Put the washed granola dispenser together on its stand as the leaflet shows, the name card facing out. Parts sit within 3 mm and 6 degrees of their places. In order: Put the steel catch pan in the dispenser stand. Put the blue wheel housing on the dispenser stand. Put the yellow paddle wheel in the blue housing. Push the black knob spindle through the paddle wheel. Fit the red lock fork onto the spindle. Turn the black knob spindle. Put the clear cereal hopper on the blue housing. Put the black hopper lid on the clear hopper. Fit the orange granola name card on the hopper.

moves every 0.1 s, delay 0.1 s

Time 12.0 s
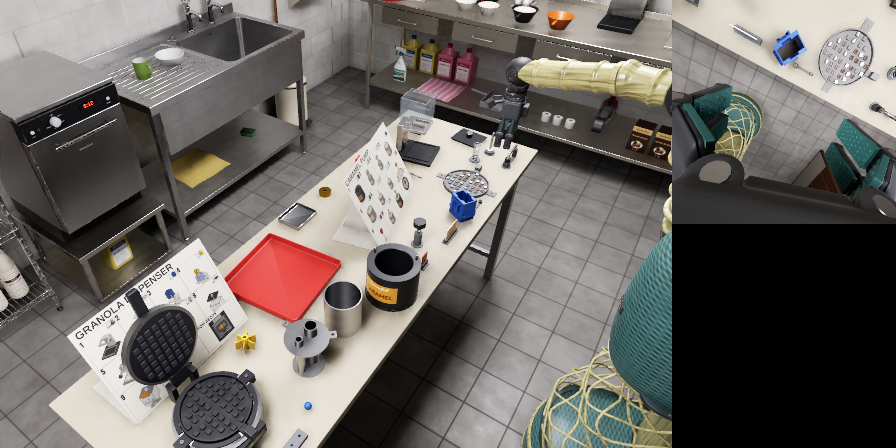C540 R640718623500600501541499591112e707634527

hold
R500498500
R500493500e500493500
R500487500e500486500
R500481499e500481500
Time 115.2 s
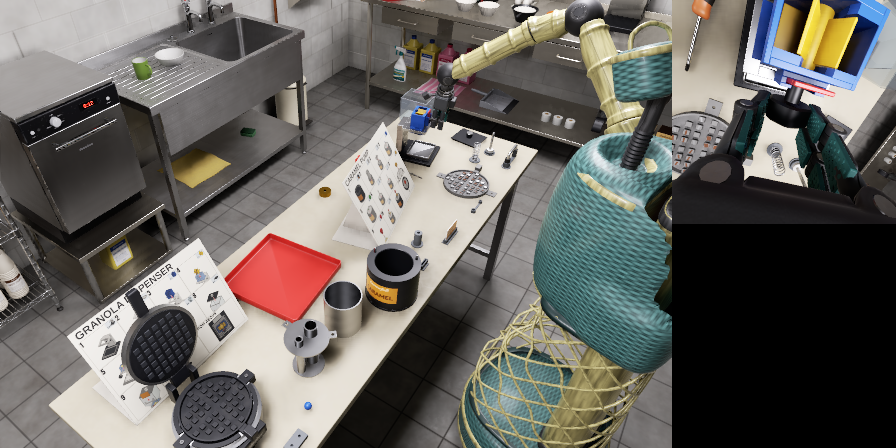C540 R606761726499598520541483589043e696638670

R499500499494500503500
R499501499
R499501499499500500500
hold
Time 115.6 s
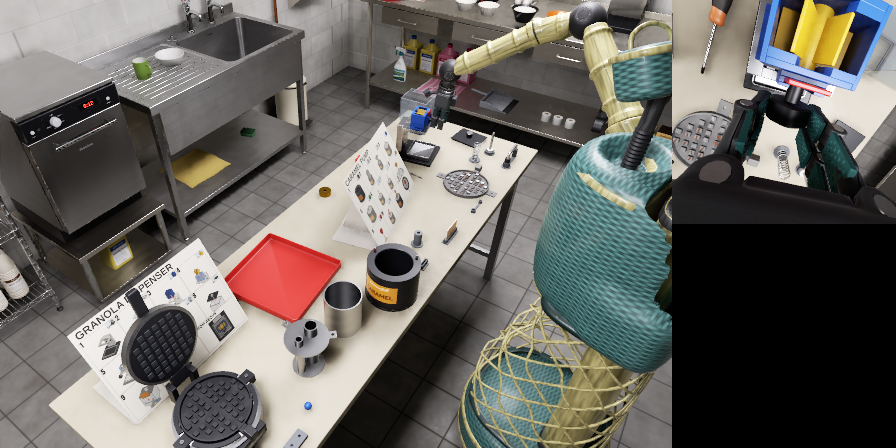C540 R605761726495599512542491590043e702643675

hold
R500500500500500500500
hold
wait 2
R500500500500500500517
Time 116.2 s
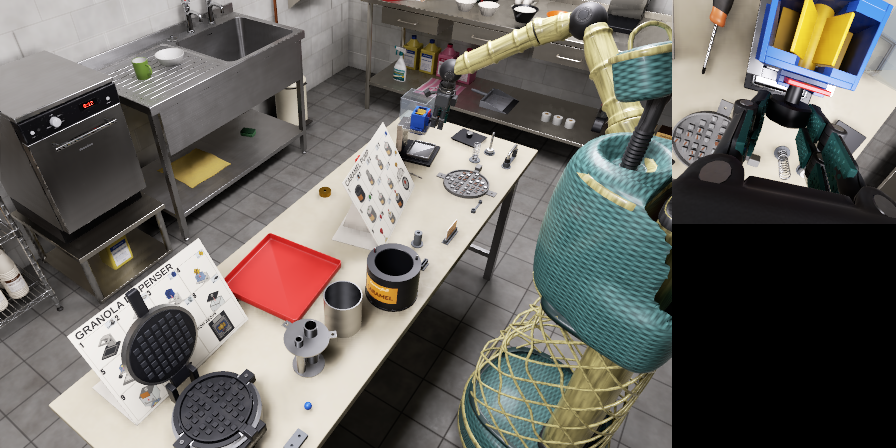C540 R606761726494599511542492590043e703643675

hold
hold
hold
hold
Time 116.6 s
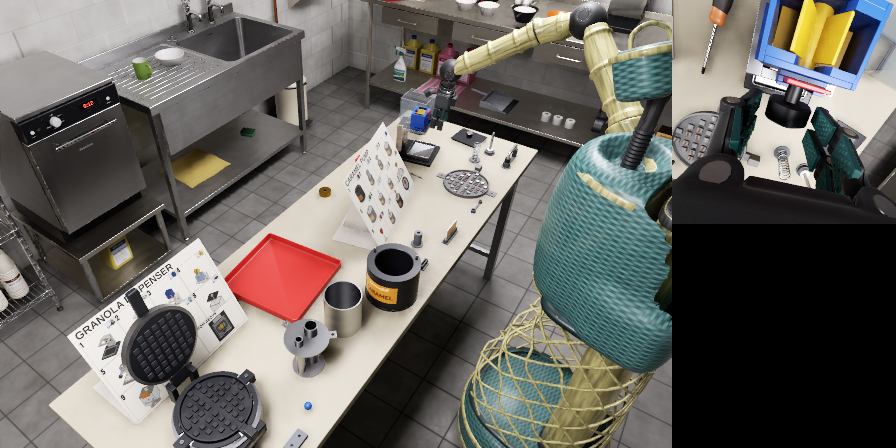C540 R606761726494599511542492590060e703643676

hold
R499497499
R500494499
R500488499500500499500
R501484499
R504479498500498500500
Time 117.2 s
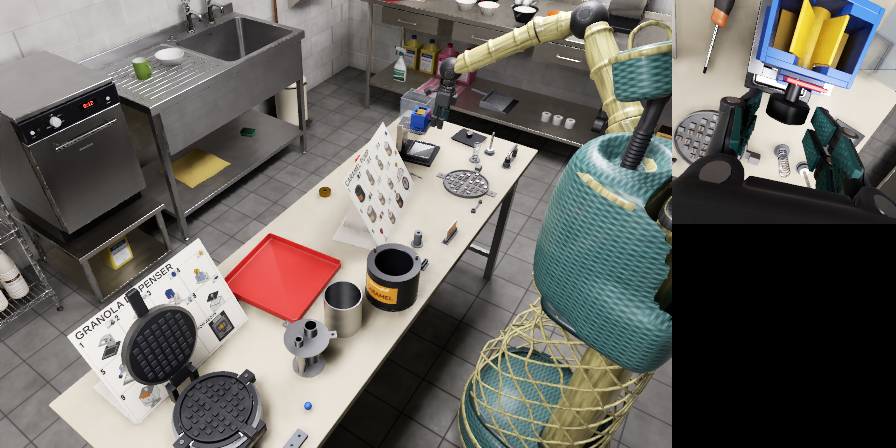C540 R606758726495599511542492590060e703642675

R510476497500495499500
R517475501500490498500
R522479507500484498472e530500504
R523485516499479497500e531510510
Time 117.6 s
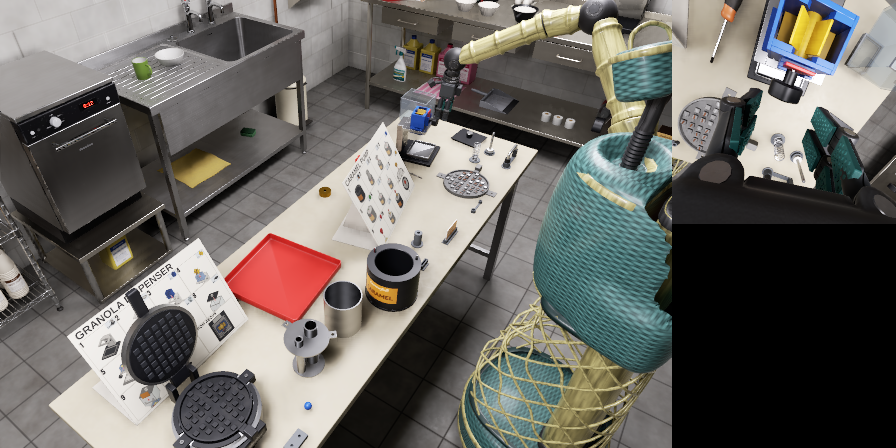C540 R609750725495599511537491593060e709638673

R522492525498475496500
R514499533498472496500
R505504537499471497500
R499507539499470497500
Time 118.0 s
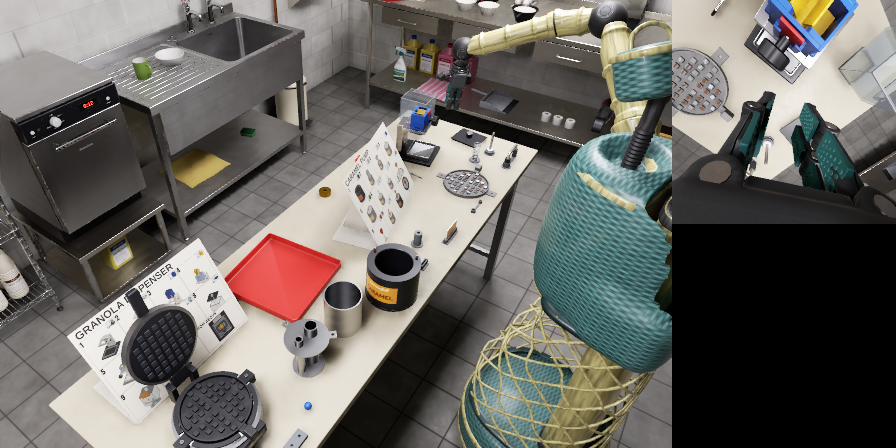C540 R618744735496600508498492600032e719644678

R495508538499470497500
R491509538499470498500e480534516
R487510538499470498500e475535514
R482511538499471498500e466536511
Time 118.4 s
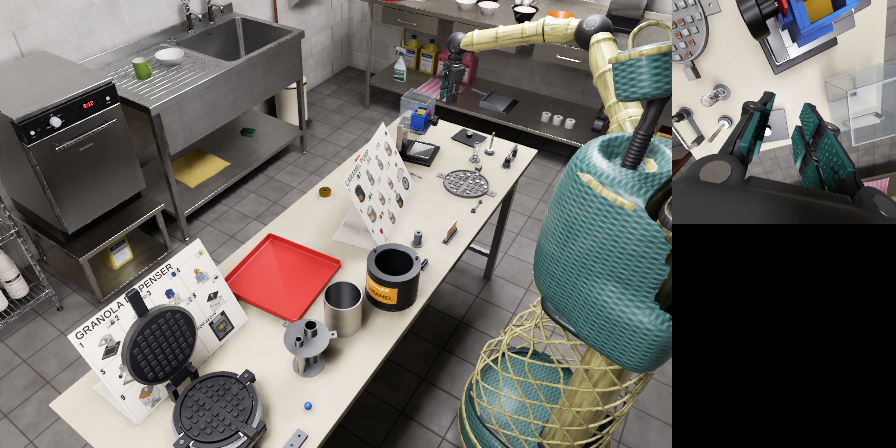C540 R616748752498600504455496589032e714658685

R478511538499472499500
R476511534500476499500
R478509528500481499500
R482506519501488500500
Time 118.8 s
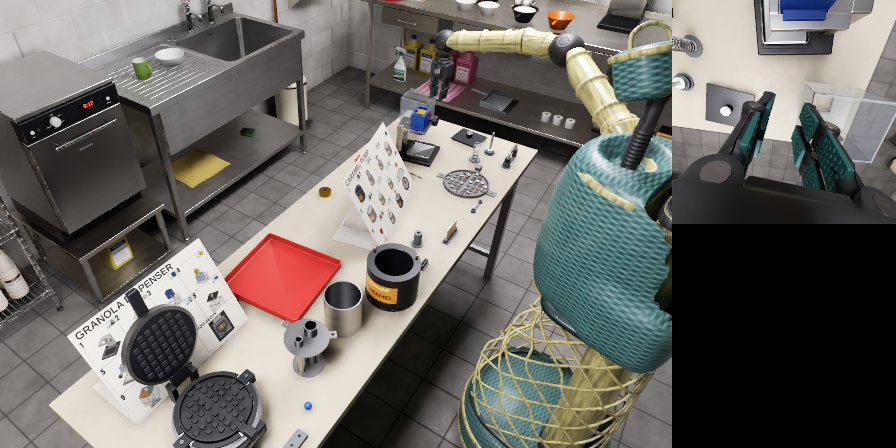C540 R609752767500600500425500567032e696674689

R486504512501493500500
R492501506501497500500
hold
hold
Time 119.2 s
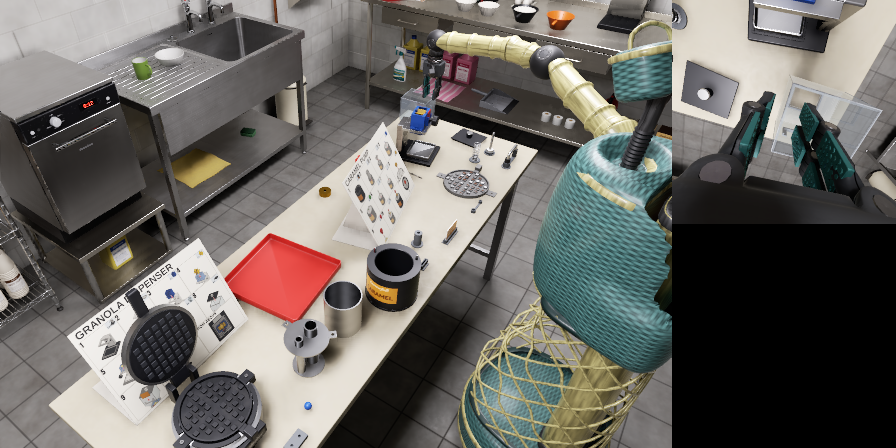C540 R603754775500600499416501553032e684683688

hold
R499502499
R498507499
R497513499
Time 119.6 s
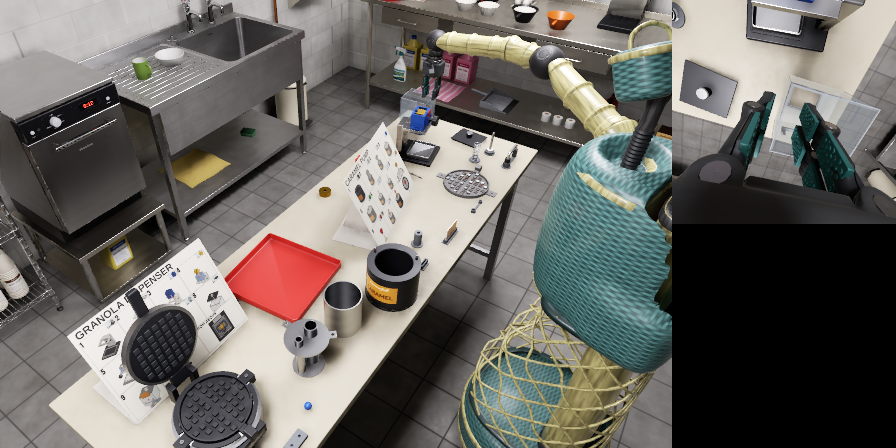C540 R602755775500600500415500553032e684683688

R498517499
R498520499
R499522499
R500520499
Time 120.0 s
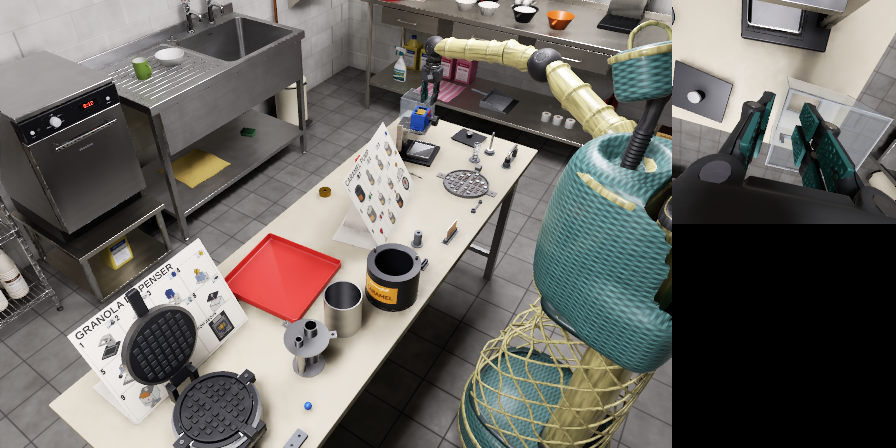C540 R601762775500600500415500553032e683686689

R500516500
R500509500
R500505499e503505502
R500502499
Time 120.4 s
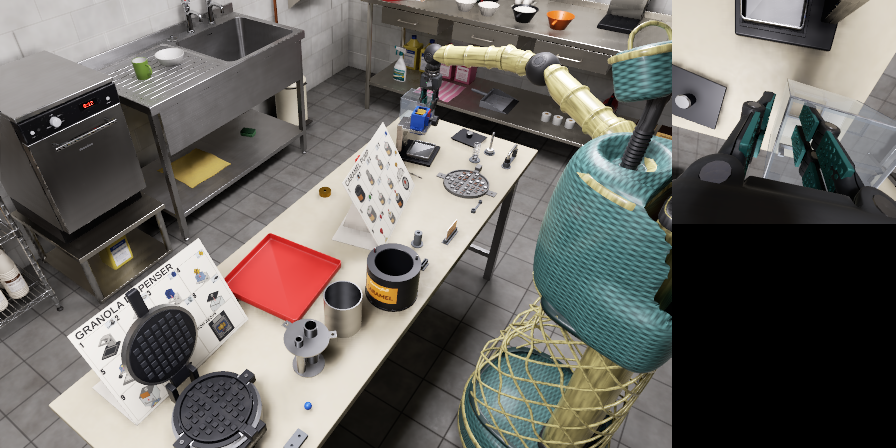C540 R601769775500600500415500553032e683689689

hold
hold
R499499499500500500468
hold
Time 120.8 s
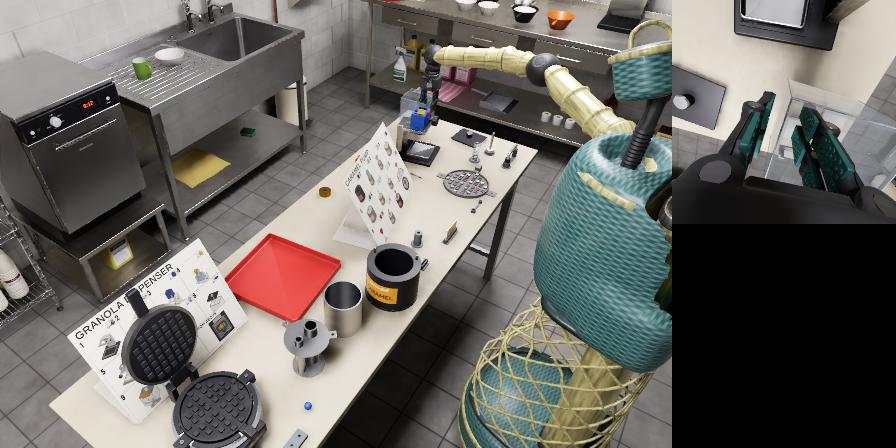C540 R601770775500600500415500553032e684690690

hold
hold
hold
hold
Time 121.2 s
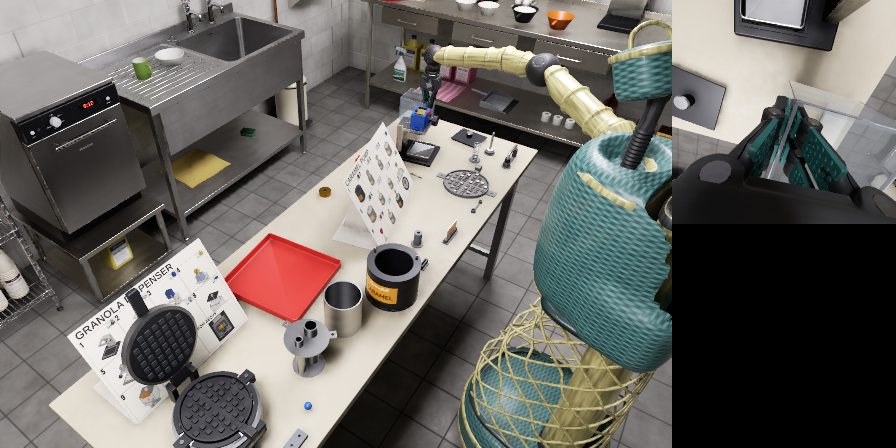C540 R601770775500600500415500553003e683691690

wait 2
R500496500
R500492500
R499485499
R499478498501501500500
R499467497501504500500
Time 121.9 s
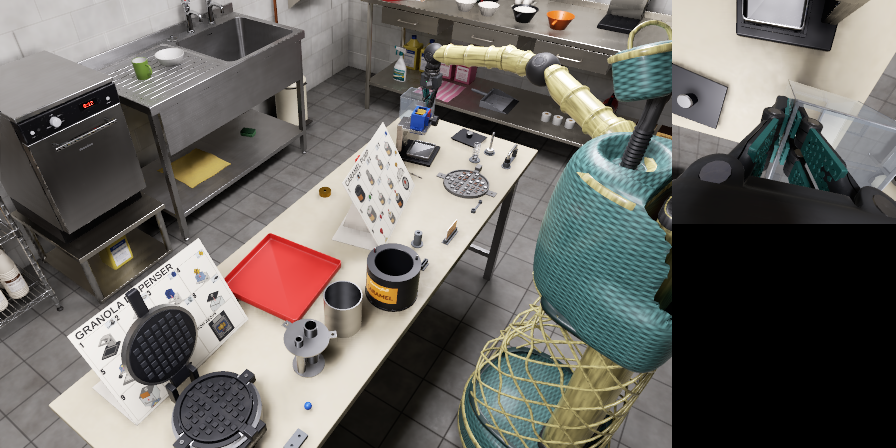C540 R601768775501600499415501553003e683689689

R499456497501508500500
R497447495501513500500
R495442491501518499500
R492441486501522498500e495472489
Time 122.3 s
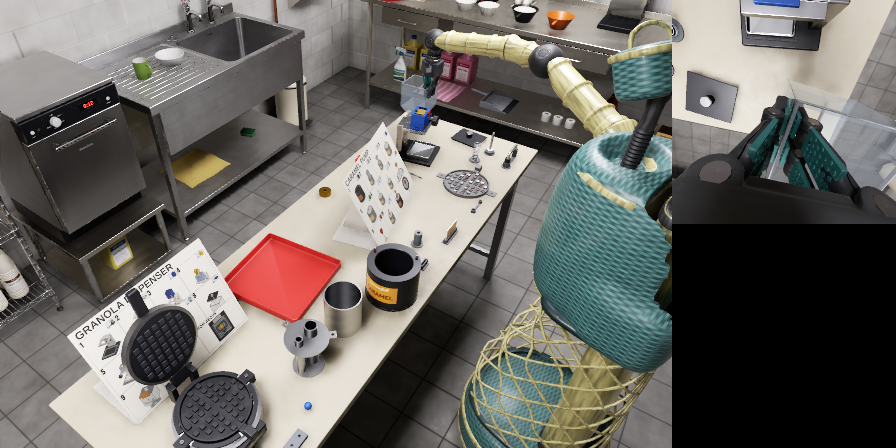C540 R601750774501600500423501563003e683680687

R489441482502525498500e494472488
R487444478502527498500e493470485
R485447473502528498500
R481452466502529498500
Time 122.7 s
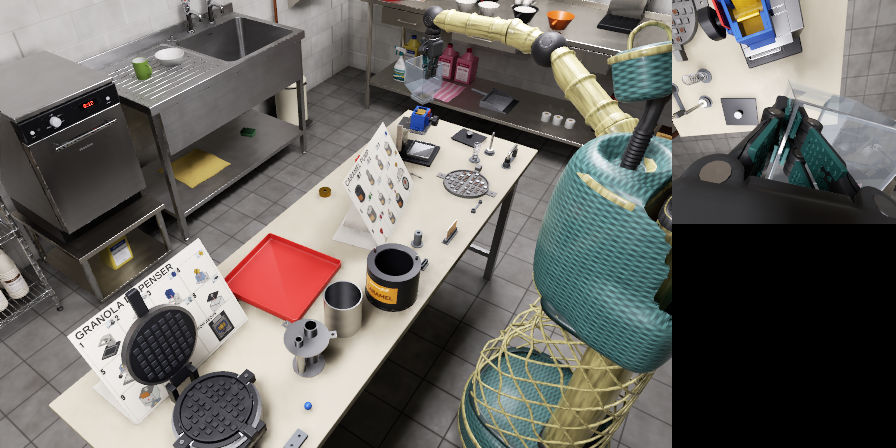C540 R597726767504600502451501587003e681667682

R478458462503529498500
R475464458503529498500
R473471454503529499500
R471481450503527499500e492473480
